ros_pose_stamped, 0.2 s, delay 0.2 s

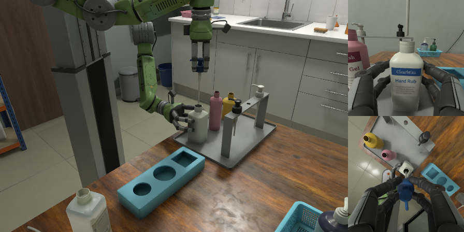R 411 -118 295, 0 1 -100, 22 -98 -1, 13, tips 19 -15 146, 18 14 146, -18 13 146, -18 -13 146. L 408 -116 85, 91 -42 0, -42 -91 0, 55, tips 18 36 146, 18 -35 146, -18 -35 146, -18 36 146. Base. Camera 555 -919 558, -25 84 -48, 96 27 -2
right_pose: {position: {x: 0.4108, y: -0.1179, z: 0.2950}, orientation: {x: -0.994, y: -0.110, z: -0.003, w: 0.004}}
right_gripper: {position: 0.0131}
right_thumb: {thumb_x: 0.0187, thumb_y: -0.0152, thumb_z: 0.1457}
right_index: {index_x: 0.0184, index_y: 0.0139, index_z: 0.1461}
right_middle: {middle_x: -0.0184, middle_y: 0.0130, middle_z: 0.1456}
right_ring: {ring_x: -0.0184, ring_y: -0.0131, ring_z: 0.1459}
left_pose: {position: {x: 0.4076, y: -0.1159, z: 0.0851}, orientation: {x: 0.691, y: -0.152, z: 0.690, w: 0.153}}
left_gripper: {position: 0.0549}
left_thumb: {thumb_x: 0.0184, thumb_y: 0.0362, thumb_z: 0.1464}
left_index: {index_x: 0.0184, index_y: -0.0347, index_z: 0.1464}
left_middle: {middle_x: -0.0184, middle_y: -0.0348, middle_z: 0.1464}
left_ring: {ring_x: -0.0184, ring_y: 0.0361, ring_z: 0.1463}
base: {forward: 0.0000, left: 0.0000, turn_left: 0.000}

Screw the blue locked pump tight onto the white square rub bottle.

right_pose: {position: {x: 0.4104, y: -0.1176, z: 0.2945}, orientation: {x: -0.994, y: -0.109, z: -0.002, w: 0.004}}
right_gripper: {position: 0.0000}
right_thumb: {thumb_x: 0.0185, thumb_y: -0.0067, thumb_z: 0.1426}
right_index: {index_x: 0.0184, index_y: -0.0005, index_z: 0.1407}
right_middle: {middle_x: -0.0184, middle_y: 0.0003, middle_z: 0.1405}
right_ring: {ring_x: -0.0184, ring_y: 0.0010, ring_z: 0.1406}
left_pose: {position: {x: 0.4076, y: -0.1160, z: 0.0853}, orientation: {x: 0.691, y: -0.152, z: 0.690, w: 0.153}}
left_gripper: {position: 0.0399}
left_thumb: {thumb_x: 0.0184, thumb_y: 0.0260, thumb_z: 0.1448}
left_index: {index_x: 0.0184, index_y: -0.0189, index_z: 0.1438}
left_middle: {middle_x: -0.0184, middle_y: -0.0189, middle_z: 0.1438}
left_ring: {ring_x: -0.0184, ring_y: 0.0199, ring_z: 0.1436}
base: {forward: 0.0001, left: 0.0001, turn_left: 0.000}
